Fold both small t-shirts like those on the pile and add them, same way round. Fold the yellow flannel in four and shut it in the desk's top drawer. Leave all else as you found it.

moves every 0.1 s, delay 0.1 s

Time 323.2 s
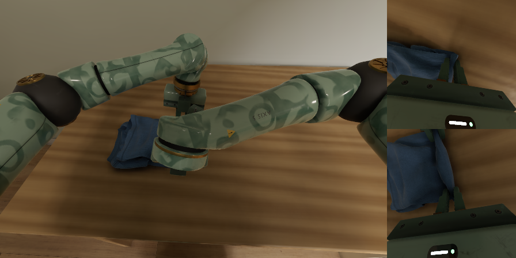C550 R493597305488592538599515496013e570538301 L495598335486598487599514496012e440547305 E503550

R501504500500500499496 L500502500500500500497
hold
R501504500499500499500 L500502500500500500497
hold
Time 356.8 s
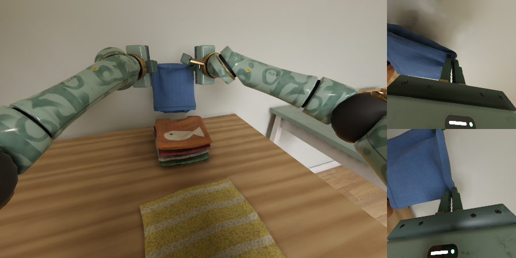C530 R499523408452512587497401512006e581532315 L470523400516512598497401512006e442533278 E482530

hold
hold
hold
hold
hold
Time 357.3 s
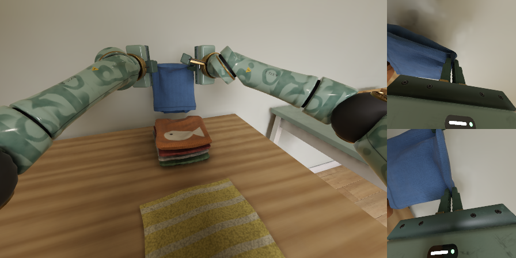C530 R499523408452512587497401512006e581532315 L470523400516512598497401512006e442533278 E482530

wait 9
R501506498500501500500 L500506499499500500500
R501513497498501500500 L501513498498500500500
R501515497497501500500e505502499 L501515497498500499500
R501513495497501499500 L501513496497500499500
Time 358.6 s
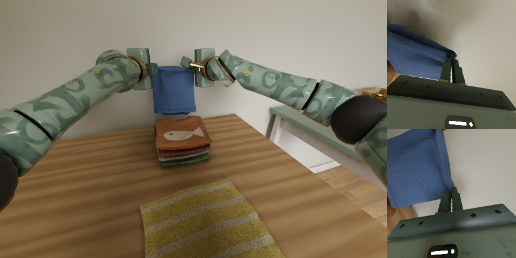C530 R499526408453514587497401514006e581533315 L470526400516513598496401514006e441534278 E482530

R502510492496501499500 L501510493496500499500e489501499
R504508489495501499500 L503507490495500500500e489499498
R505507484495501498500 L504507485494500500500e485502497
R505506481495501498500 L505508481494499499500e482504497
